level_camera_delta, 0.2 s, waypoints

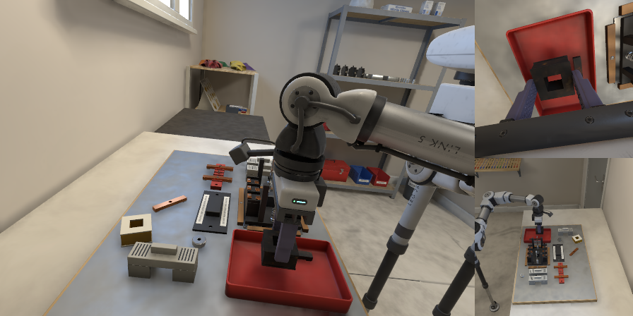R 98 263 315, 0 100 0, 7 0 100, 53. Base. Camera 364, 4 38 93, 99 -10 0

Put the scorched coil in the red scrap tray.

R499515499500500500490
